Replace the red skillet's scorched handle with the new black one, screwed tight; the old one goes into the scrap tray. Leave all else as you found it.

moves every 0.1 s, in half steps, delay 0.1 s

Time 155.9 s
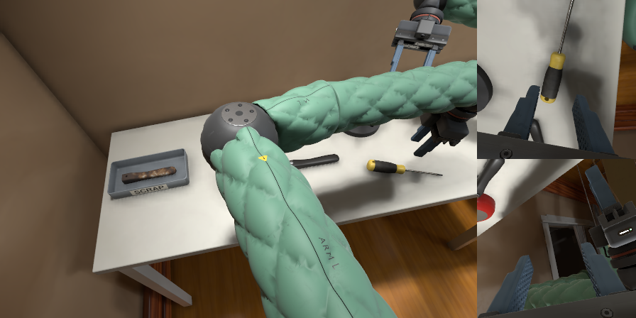C554 R590618388462549421590500456056e714601358 L599650359483598503480500402038e491580313

hold
hold
hold
hold
hold
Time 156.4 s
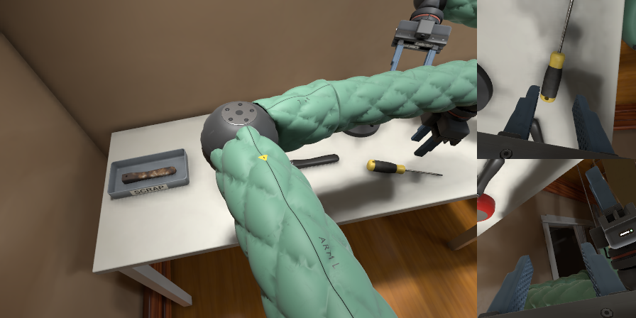C554 R590618388462549421590500456056e714601358 L599650359483598503480500402038e491580313

hold
hold
hold
hold
hold
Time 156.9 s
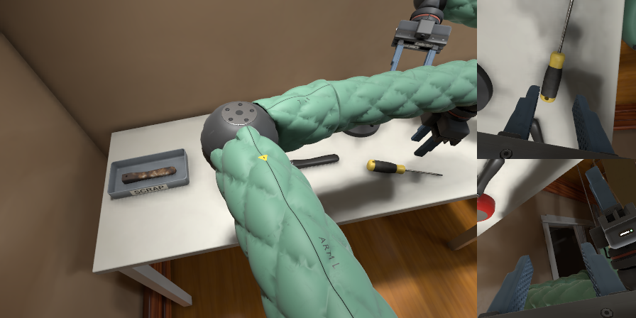C554 R590618388462549421590500456056e714601358 L599650359483598503480500402038e491580313

done
